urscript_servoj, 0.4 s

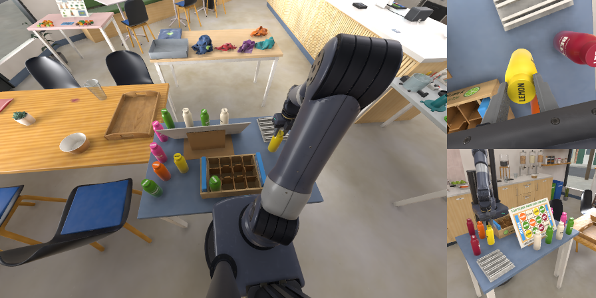R joints 26 34 93 0 54 -24, 445 -185 1016, -1 0 -100, -3 -100 0, 35. Torso joints 590. Base. Head -6 57. Camera 11 145 1602, 54 -6 -84, -11 -99 0
servoj([0.4457, 0.5860, 1.6240, -0.0035, 0.9391, -0.4182])
rq_move(174)
set_torso([0.590])
set_base([0.000, 0.000, 0.0000])
set_head([-0.1076, 0.9988])

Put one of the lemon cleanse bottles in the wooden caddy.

servoj([0.3776, 0.3554, 1.6846, -0.0028, 1.1070, -0.3510])
rq_move(255)
set_base([0.000, 0.000, -0.0005])
set_head([-0.1088, 0.9977])
